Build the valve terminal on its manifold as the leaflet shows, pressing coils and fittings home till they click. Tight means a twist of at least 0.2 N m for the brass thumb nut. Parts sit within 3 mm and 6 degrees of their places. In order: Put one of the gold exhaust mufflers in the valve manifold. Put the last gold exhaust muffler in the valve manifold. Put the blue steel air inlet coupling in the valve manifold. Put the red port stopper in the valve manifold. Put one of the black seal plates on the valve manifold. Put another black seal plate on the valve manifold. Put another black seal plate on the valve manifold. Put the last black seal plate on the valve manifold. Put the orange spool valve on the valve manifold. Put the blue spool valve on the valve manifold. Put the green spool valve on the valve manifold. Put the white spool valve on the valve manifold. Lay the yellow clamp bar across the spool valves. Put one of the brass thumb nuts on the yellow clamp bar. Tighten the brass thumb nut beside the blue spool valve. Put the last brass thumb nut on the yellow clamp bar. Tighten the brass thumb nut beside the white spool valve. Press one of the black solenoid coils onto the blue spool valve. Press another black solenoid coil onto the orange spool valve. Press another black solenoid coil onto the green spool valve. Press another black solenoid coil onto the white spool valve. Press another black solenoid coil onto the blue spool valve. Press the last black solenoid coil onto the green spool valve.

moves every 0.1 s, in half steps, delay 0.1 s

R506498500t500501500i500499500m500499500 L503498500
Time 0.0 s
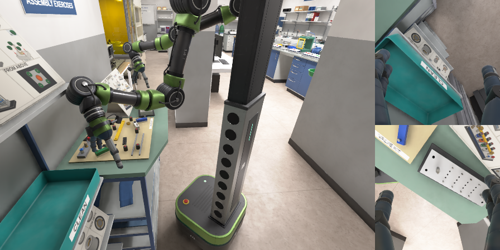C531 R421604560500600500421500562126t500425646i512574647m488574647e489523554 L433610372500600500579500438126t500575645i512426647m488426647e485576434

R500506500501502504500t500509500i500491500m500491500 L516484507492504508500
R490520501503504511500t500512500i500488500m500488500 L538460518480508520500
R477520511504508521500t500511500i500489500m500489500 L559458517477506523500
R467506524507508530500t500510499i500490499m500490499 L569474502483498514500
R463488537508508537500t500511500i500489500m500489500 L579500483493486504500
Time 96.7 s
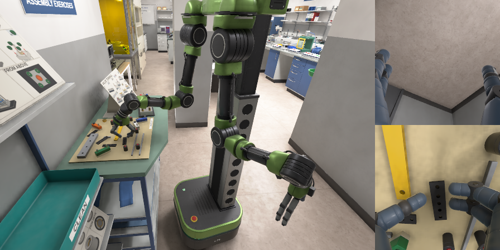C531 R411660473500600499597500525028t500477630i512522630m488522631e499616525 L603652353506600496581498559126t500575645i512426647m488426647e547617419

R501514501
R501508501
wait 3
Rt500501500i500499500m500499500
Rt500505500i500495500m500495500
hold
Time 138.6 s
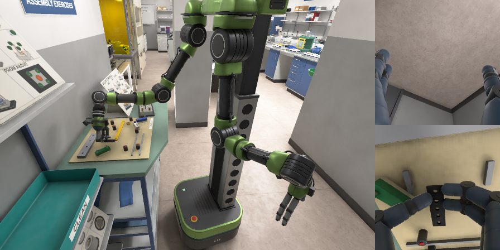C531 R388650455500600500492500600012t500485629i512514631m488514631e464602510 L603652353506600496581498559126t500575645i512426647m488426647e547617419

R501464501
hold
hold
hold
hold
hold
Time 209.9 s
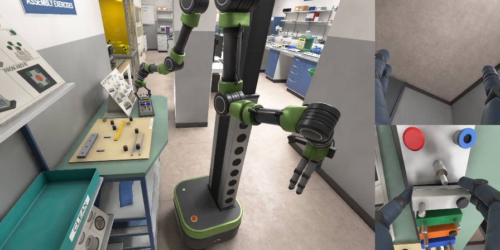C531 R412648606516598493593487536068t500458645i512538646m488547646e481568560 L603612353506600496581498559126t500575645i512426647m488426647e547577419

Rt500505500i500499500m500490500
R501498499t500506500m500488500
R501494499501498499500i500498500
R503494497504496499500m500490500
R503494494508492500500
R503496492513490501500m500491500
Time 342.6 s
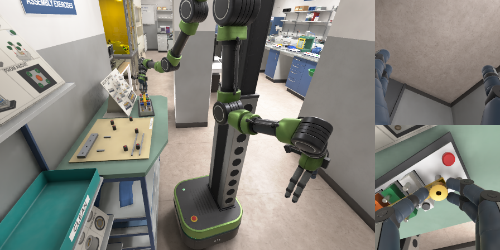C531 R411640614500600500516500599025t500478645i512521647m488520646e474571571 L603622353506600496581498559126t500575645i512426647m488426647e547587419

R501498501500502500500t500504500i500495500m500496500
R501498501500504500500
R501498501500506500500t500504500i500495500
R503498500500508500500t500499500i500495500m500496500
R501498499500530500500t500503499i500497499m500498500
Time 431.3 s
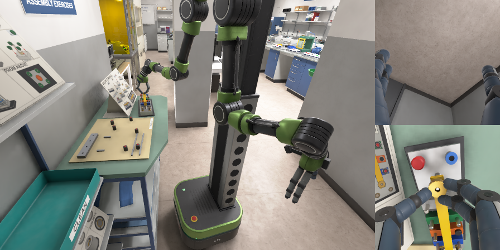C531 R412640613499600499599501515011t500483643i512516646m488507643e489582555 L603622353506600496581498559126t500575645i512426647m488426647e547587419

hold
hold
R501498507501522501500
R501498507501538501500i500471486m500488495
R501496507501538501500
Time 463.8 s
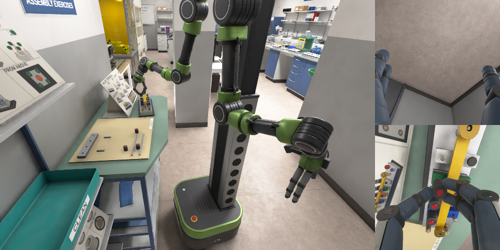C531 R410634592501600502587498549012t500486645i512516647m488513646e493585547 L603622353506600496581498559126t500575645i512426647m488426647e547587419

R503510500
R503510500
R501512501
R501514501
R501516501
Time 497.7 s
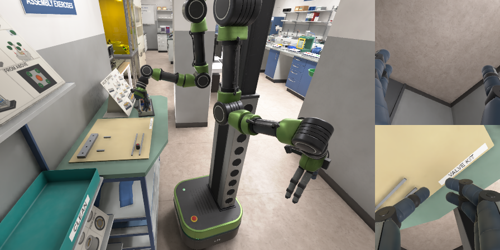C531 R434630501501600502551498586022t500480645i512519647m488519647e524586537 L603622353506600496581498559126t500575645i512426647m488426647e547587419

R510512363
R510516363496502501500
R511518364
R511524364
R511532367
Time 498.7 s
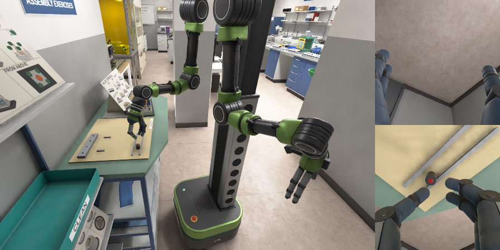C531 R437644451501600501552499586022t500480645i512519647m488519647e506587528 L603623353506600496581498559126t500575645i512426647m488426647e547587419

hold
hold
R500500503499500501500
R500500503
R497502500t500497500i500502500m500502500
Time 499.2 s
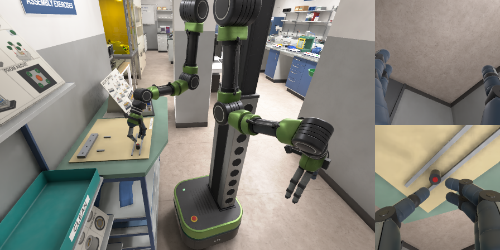C531 R437645450500600500552500586022t500480645i512519647m488519647e506587528 L603623353506600496581498559126t500575645i512426647m488426647e547587419

R492508497500498500500
R490520496t500498500m500502500
R493536499
R497544500
R500540503
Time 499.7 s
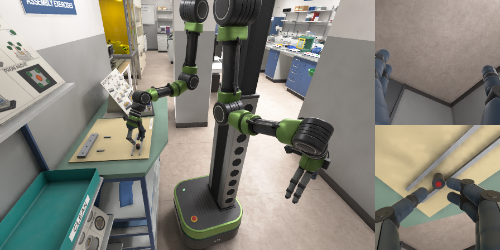C531 R436650450500600500551500586027t500477645i512521647m488521647e505587527 L603623353506600496581498559126t500575645i512426647m488426647e547587419

R500530503
R501522501
R501514501
hold
hold
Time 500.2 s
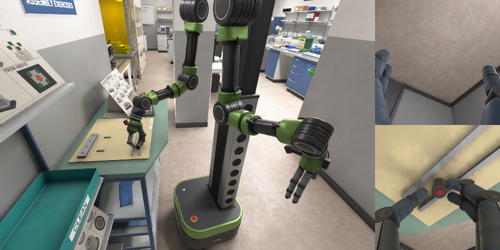C531 R436655449500600500551500586027t500477645i512521647m488521647e504587526 L603623353506600496581498559126t500575645i512426647m488426647e547587419

hold
hold
hold
R501498504
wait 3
Rt500504500i500495500m500495500
Rt500505500
R501500501i500495500m500495500
Rt500505500i500494500m500494500
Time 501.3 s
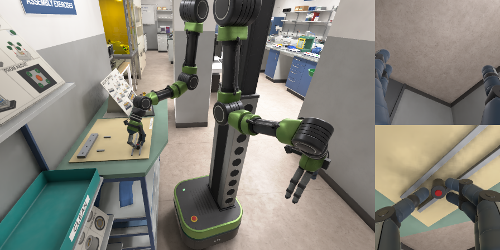C531 R436655450500600500551500586019t500481645i512517647m488518647e504587526 L603623353506600496581498559126t500575645i512426647m488426647e547587419

Rt500505500i500495500m500495500
R500500503t500499500i500499500m500494500
Rt500502499i500497499m500498499
R500500503t500508497i500493497m500495497
R500492503t500511496i500492497m500494497
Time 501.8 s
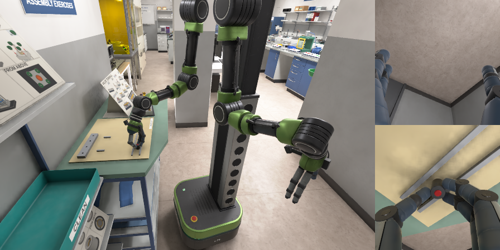C531 R436655450500600500551500586014t500483645i512514647m488513647e504587526 L603623353506600496581498559126t500575645i512426647m488426647e547587419

R501484501
R501470501
R503456503
R501430507
R500408517500502500500
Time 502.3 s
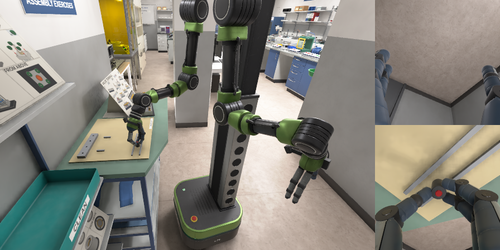C531 R436648450500600500551500586012t500484645i512514647m488513646e505587527 L603623353506600496581498559126t500575645i512426647m488426647e547587419

R496404549500504500500
R491414588500506500500t500510497i500491497m500493498
R490436620500506500500t500511496i500490496m500492497
R489452636500506500500t500512495i500489496m500490496
R490466643501508499500
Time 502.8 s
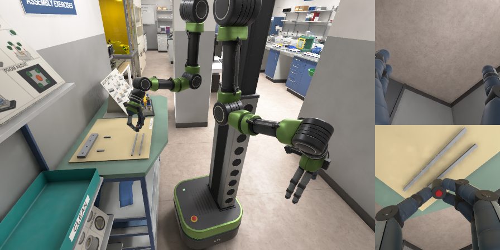C531 R434632467500600499554501584012t500485645i512514647m488513646e512588534 L603622353506600496581498559126t500575645i512426647m488426647e547587419

R488474644501508499500
R487480646501508499500
R487484646503506500500
R488488647501506501500
R488490647501508501500
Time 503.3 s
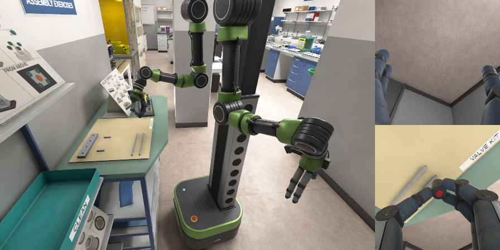C531 R432627497500600499558501581012t500485645i512514647m488513646e523587537 L603622353506600496581498559126t500575645i512426647m488426647e547587419

R487492648503508500500
R487494648503508500500
R487496648503508500500
R487498648
R487500648501508499500
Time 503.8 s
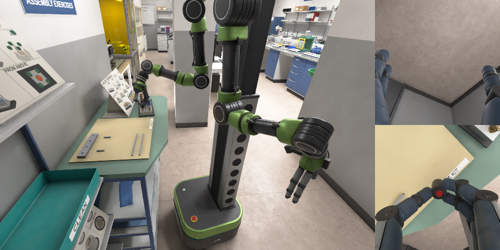C531 R429626528499600499563501578012t500485645i512514647m488513646e524587531 L603622353506600496581498559126t500575645i512426647m488426647e547587419

R487500648501508499500
R486500650503508500500
R486502650503506500500
R486504650501506499500
R487504648501508499500
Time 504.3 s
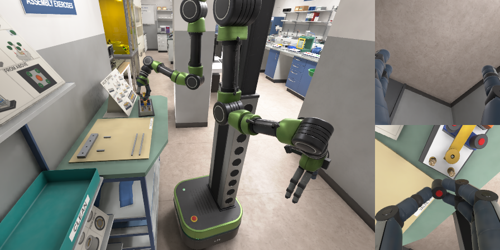C531 R426626558500600499566501575012t500485645i512514647m488513646e512588532 L603622353506600496581498559126t500575645i512426647m488426647e547587419

R487506648501508499500
R487508648503508500500
R488512644503508500500
R490518632
R493528598501504499500
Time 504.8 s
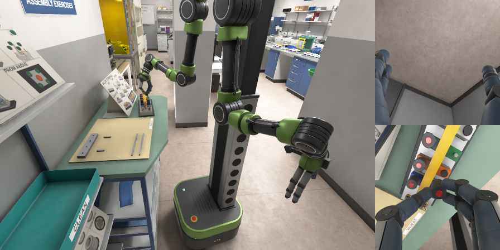C531 R423628588500600500570500571012t500485645i512514647m488513646e499586544 L603622353506600496581498559126t500575645i512426647m488426647e547587419

R497534559
R499528527
R501514510
R501504501501502501500t500507498i500492497m500493498
R503500500
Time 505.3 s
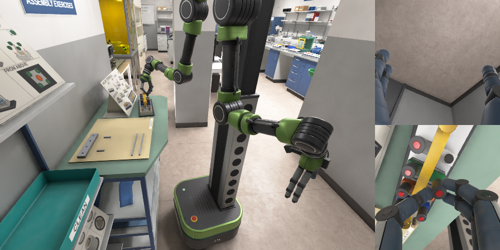C531 R423633596500600500571500570012t500485645i512514647m488513646e496585548 L603622353506600496581498559126t500575645i512426647m488426647e547587419

hold
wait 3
R501500499
hold
hold
hold
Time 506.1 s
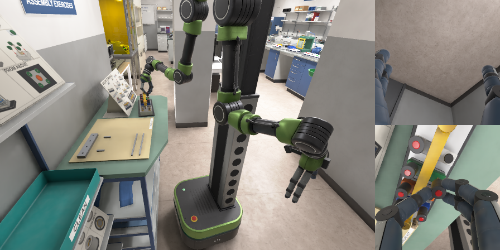C531 R423633596500600500572500570012t500484645i512514647m488513647e496585547 L603622353506600496581498559126t500575645i512426647m488426647e547587419

R503502500
R503506500
R503510500
R503510500
R501510501
R501510501
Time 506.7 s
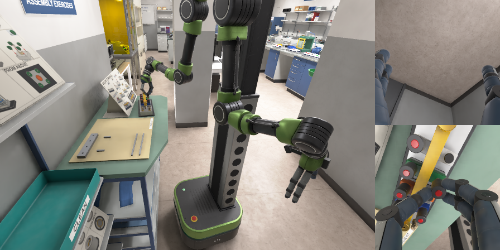C531 R423635596500600500572500570012t500484645i512514647m488513647e497585547 L603622353506600496581498559126t500575645i512426647m488426647e547587419

R500512500
R500514500
R501516499
R503516500
hold
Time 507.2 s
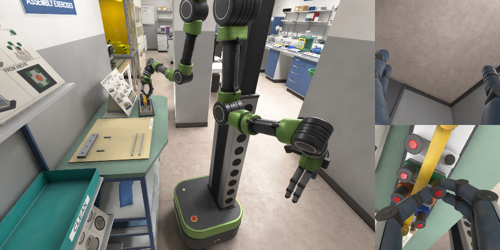C531 R423638596500600500572500570012t500484645i512514647m488513647e497585547 L603622353506600496581498559126t500575645i512426647m488426647e547587419

R501504501
hold
hold
R500500500t500510496i500491496m500492496
R500502500t500516493i500486494m500487494
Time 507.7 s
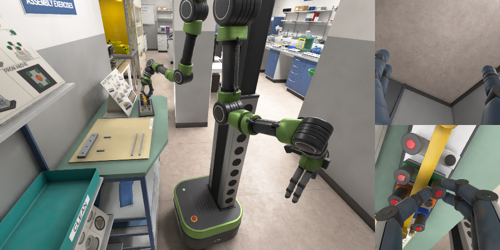C531 R423639596500600500572500570012t500484645i512514647m488513647e497585547 L603622353506600496581498559126t500575645i512426647m488426647e547587419

Rt500519491i500484493m500485493
R501504501i500484493
R503508500
R503514500
R503520500t500519491i500482493m500484493
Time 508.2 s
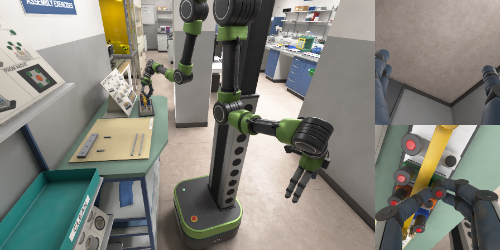C531 R423640596500600500572500570011t500485644i512514646m488512646e497585547 L603622353506600496581498559126t500575645i512426647m488426647e547587419

R503524500t500522489i500481491m500482492
Rt500524487i500479490m500480491
Rt500526487i500478490m500479491
R503510500t500526486
R503502500
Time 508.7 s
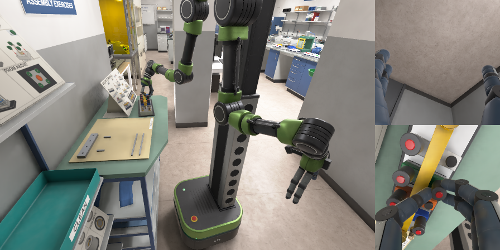C531 R423640596499600501572500570010t500486644i512513646m488512645e496585547 L603623353506600496581498559126t500575645i512426647m488426647e547587419

R503496500
R503490500
hold
R503492500t500524488i500480491m500481491
R503492500500500500500i500479491m500480491
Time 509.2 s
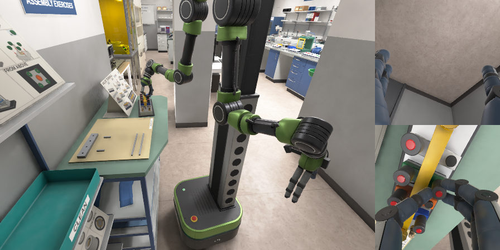C531 R423640596500600500572500570010t500485644i512513646m488512646e497586547 L602622353506600496581498559126t500575645i512426647m488426647e547587419

Rt500526486i500478490m500479490
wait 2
Rt500514494i500488496m500489496
Rt500499500i500499500m500499500
Rt500498500i500501500m500501500
Rt500498500i500503500m500503500
Rt500499499
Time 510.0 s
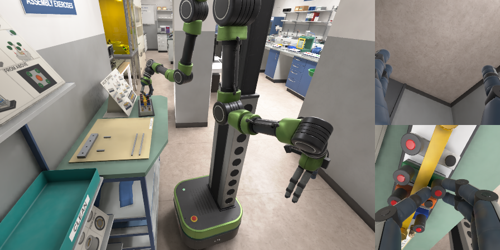C531 R423639596500600500572500570016t500482645i512515647m488514647e497585547 L603622353506600496581498559126t500575645i512426647m488426647e547587419

hold
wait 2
R501494501
R501484501
R503468500
R501450499t500500501i500502500m500503500
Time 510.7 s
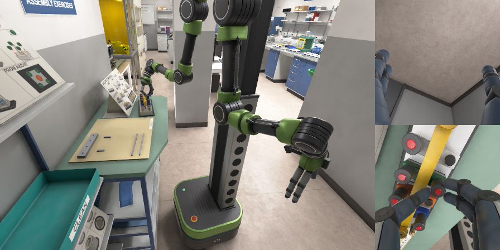C531 R423637596500600500572500570017t500482644i512517647m488516647e496585547 L603622353506600496581498559126t500575645i512426647m488426647e547587419

R507430496t500499501
R511406492i500502500m500503500
R527398482t500498501m500502500
R547404468
R565432455
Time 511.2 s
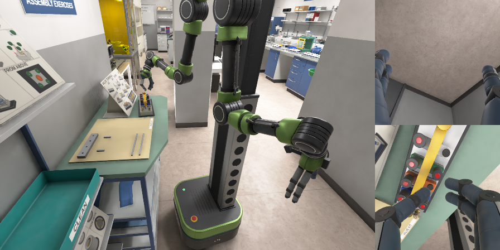C531 R426621594500600501572500570021t500480645i512519647m488519647e498586546 L603622353506600496581498559126t500575645i512426647m488426647e547587419

R574468449
R562496458
R540506475
hold
R504502499
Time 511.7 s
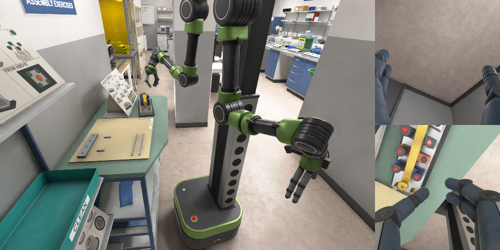C531 R437615586500600501572500570022t500480645i512519647m488519647e506587538 L603623353506600496581498559126t500575645i512426647m488426647e547587419

hold
hold
hold
hold
hold
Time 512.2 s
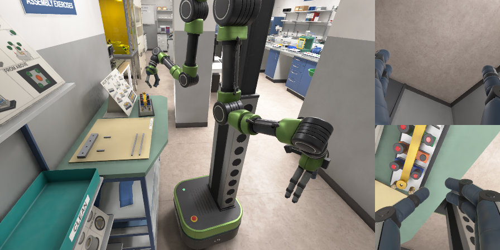C531 R437616586500600500572500570022t500480645i512519647m488519647e506587538 L603622353506600496581498559126t500575645i512426647m488426647e547587419

hold
hold
hold
hold
hold
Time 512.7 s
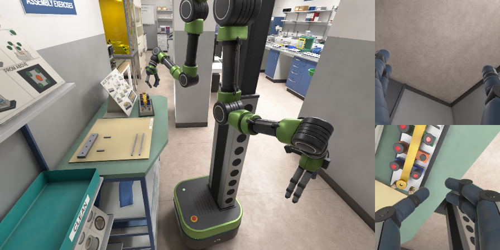C531 R437616586500600500572500570022t500480645i512519647m488519647e506587538 L603622353506600496581498559126t500575645i512426647m488426647e547587419

done
